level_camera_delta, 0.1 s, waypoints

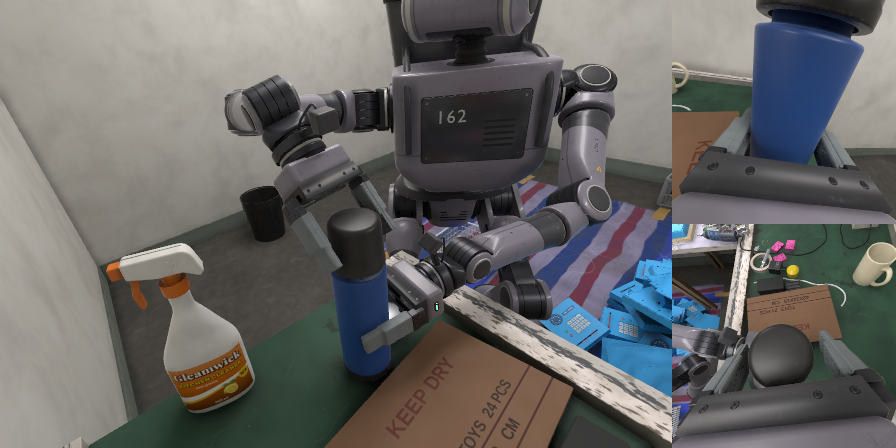R 0 243 373, 45 77 -45, -69 -1 -72, 94. L -15 380 373, -89 12 -43, -43 0 90, 77. Camera 477, -6 49 87, 99 12 0

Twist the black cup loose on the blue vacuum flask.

R498487498500561500500 L500499500500500501491
